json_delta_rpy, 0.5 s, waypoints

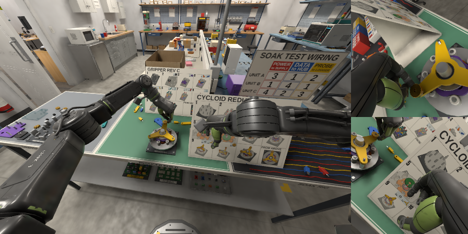R 381 -131 1051, 0 0 -100, 99 11 0, 25, tips 15 19 124, 15 75 125, 7 44 74, -10 40 66, -21 39 59. L 565 46 969, 0 -1 -100, 27 96 -1, 0, tips 5 -53 115, 17 -55 123, 7 -45 62, -10 -43 56, -22 -41 51. Base. Head 0 41. Camera 110 -1 1401, 75 0 -66, 0 -100 0

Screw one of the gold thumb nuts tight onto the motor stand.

{"right": {"position": {"x": -1.5, "y": 0.4, "z": 0.7}, "rotation": {"roll": 0.0, "pitch": -0.1, "yaw": 0.2}, "thumb": {"thumb_x": 0.1, "thumb_y": 0.6, "thumb_z": -0.1}, "index": {"index_x": -0.3, "index_y": 0.9, "index_z": 0.6}, "ring": {"ring_x": -0.2, "ring_y": 0.1, "ring_z": -0.2}, "little": {"little_x": 0.1, "little_y": 0.0, "little_z": 0.2}}, "left": {"position": {"x": -0.6, "y": 6.9, "z": -0.8}, "rotation": {"roll": 0.8, "pitch": 0.1, "yaw": 0.0}, "grip": 0.16, "thumb": {"thumb_x": 10.3, "thumb_y": 28.0, "thumb_z": 8.7}, "index": {"index_x": -2.3, "index_y": -14.4, "index_z": 1.5}, "middle": {"middle_x": 0.0, "middle_y": -0.1, "middle_z": 0.0}, "ring": {"ring_x": -0.1, "ring_y": -0.3, "ring_z": -0.2}, "little": {"little_x": 0.8, "little_y": 1.0, "little_z": 1.0}}, "head": {"pan": 0.1, "tilt": -0.1}}
